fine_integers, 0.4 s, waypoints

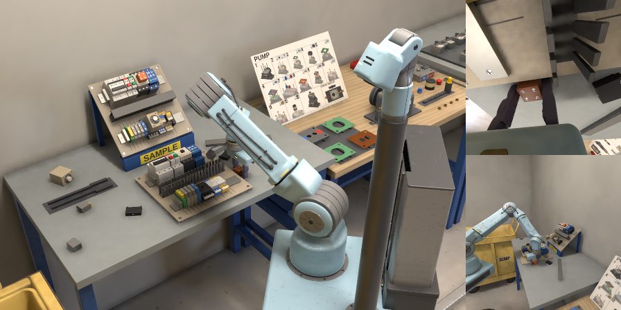R 346 -392 13, 0 0 -100, 75 -66 0, 38. Base. Camera 60 1122 1089, 16 -82 -55, -98 -18 -3
34591,-39244,1267,28617,12932,-33,3799,0,0,0

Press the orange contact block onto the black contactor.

34615,-39222,1274,28643,12929,-12,0,16,7,-1
